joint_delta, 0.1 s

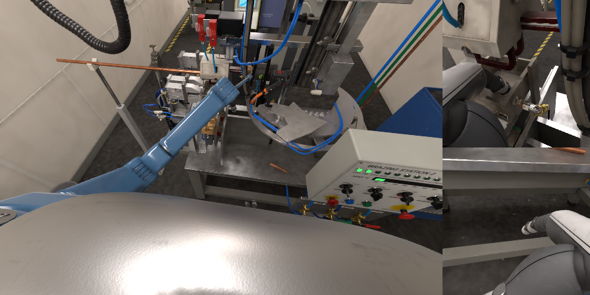R joints -11 23 -54 91 -39 -49 120, 376 -45 525, 15 40 -91, 86 -51 -8, 136, tips 86 -28 159, 33 175 164, 6 212 151, -14 54 83, -30 53 77. L joints 33 14 -38 101 -3 -92 89, 815 76 983, 30 -31 -90, -71 -71 1, 130, tips 21 -28 176, 29 -160 172, 4 -198 162, -14 -54 83, -30 -54 78. Torso joints 499. Camera 127 11 1601, 56 9 -82, 15 -99 0

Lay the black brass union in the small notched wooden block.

Rt500500500i500500500m500501500r500499500l501500500 L489494471510417498542499t500500500i501496498m504504503r500500500l501500500
